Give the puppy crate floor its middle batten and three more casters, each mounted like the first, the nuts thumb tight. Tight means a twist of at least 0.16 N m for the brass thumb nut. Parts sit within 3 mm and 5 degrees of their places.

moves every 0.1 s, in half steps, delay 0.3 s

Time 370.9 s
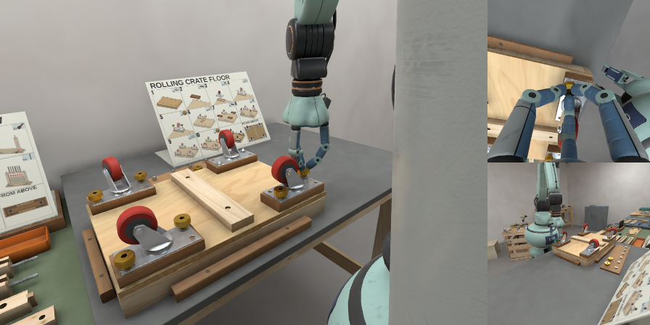C522 R531558390500600500534500406009t500487646i511507646m490507646e536422345

R500490500500408500500i500497500m499500500
R500494500500388500500t500501500i499495498m502498498
R500498500500384500500i498495498
R500500500500384500500
R500500500500382500500
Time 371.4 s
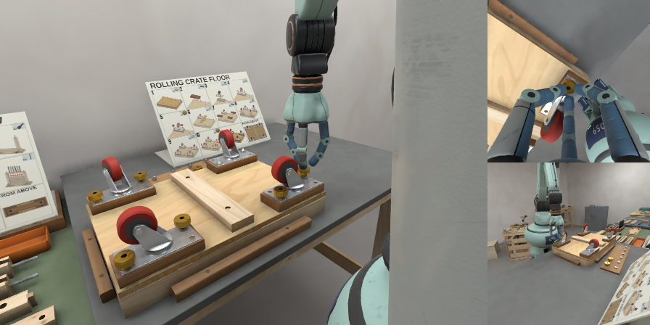C522 R531556390500600500574500432015t500487646i513511648m486508649e537422343

R500500500500382500500
R500500500500384500500
R500500500500382500500
R500502500498384499500
R500502500498384499500
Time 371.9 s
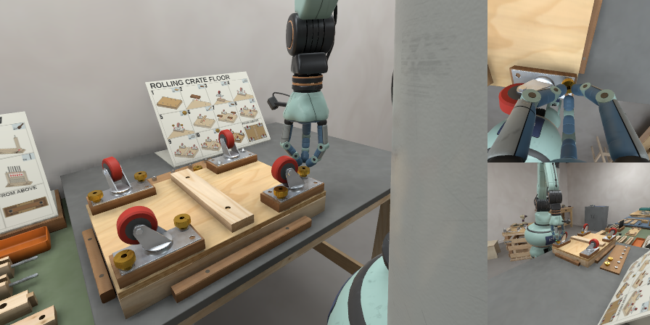C522 R531556390500600500588500547010t500488646i512507647m488507647e537421343

R500500500500382500500
R500500500500384500500
R500500500500384500500
R500500500499382502500
R502500501500382500500
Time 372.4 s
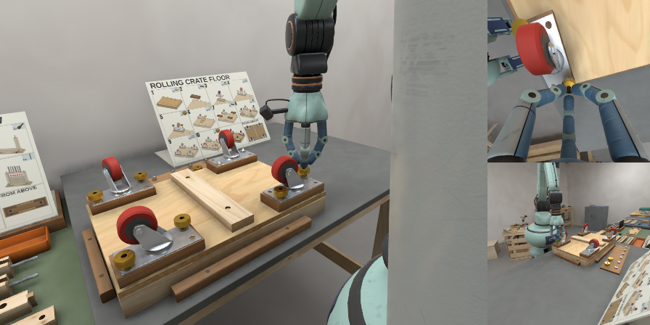C522 R531556390500600500497500600010t500488646i511507647m488507647e537421343

R502500501500382500500
R500500500498382499500
R500500500500382500500
R500500500500382500500
R500500500500384500500
